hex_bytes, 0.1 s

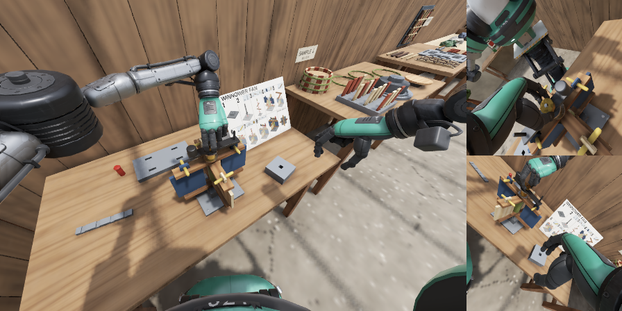R 260 300 274, -1 100 0, -69 0 73, 50, tips 15 14 124, 24 79 125, 6 79 125, -10 40 66, -22 39 59. L -71 332 359, 0 100 0, -18 0 98, 25, tips 19 -26 124, 24 -68 126, 5 -64 124, -10 -43 56, -22 -42 51. Base. Head -3 41. Camera 591, 0 73 69, 100 -1 0

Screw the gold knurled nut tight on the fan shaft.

8008008008008008007B28008008008008008008008008008008008008008008008008008007FF80C8ECE537E57F48028008008008047EF80A800800800800800800800800800800800
